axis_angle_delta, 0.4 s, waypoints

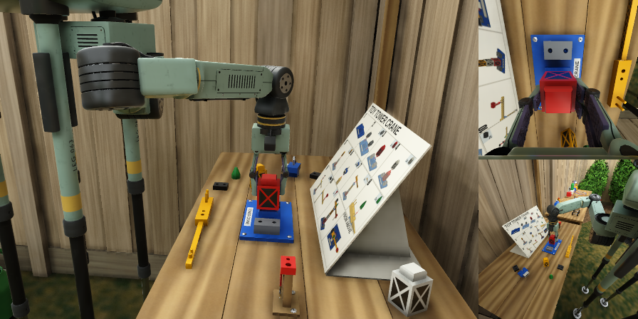R 568 -12 832, 0 0 -100, -98 -19 0, 51. Base. Camera 744 -834 1173, -28 91 -31, 96 29 1

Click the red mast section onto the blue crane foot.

position: 0.1 0.1 -0.6; rotation: 0.10 0.03 0.99 0.2; gripper: 4.1
base: 0.0 0.0 0.0
